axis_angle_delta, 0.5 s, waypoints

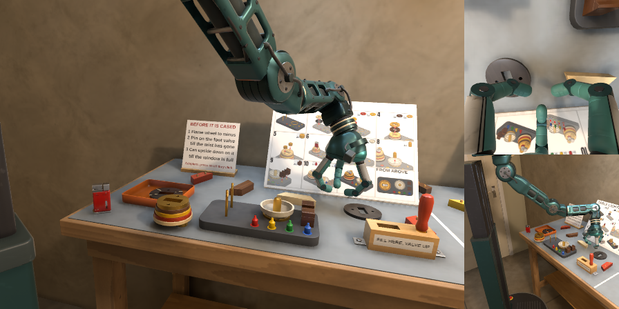R 591 -56 44, 0 6 -100, 5 100 6, 35, tips 0 -26 136, 22 13 136, -22 13 136. Base. Camera -102 -329 300, 71 66 -24, 69 -73 4

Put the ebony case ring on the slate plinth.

position: 2.2 -1.7 -0.5; rotation: -0.05 -0.01 1.00 29.4; thumb: 0.0 0.0 0.0; index: 0.0 0.0 0.0; middle: 0.0 0.0 0.0
base: 0.0 0.0 0.0
